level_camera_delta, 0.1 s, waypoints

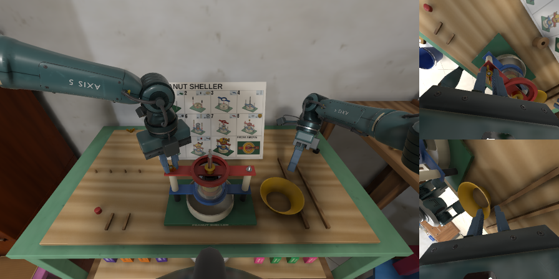R 271 452 398, -28 84 -47, 43 55 72, 25. L -103 362 321, 0 100 0, 85 0 53, 14. Base. Head 0 40. Camera 549, 0 64 77, 100 0 0

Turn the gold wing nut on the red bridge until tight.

R499500499501501499500 L500500500500588500496 E504502
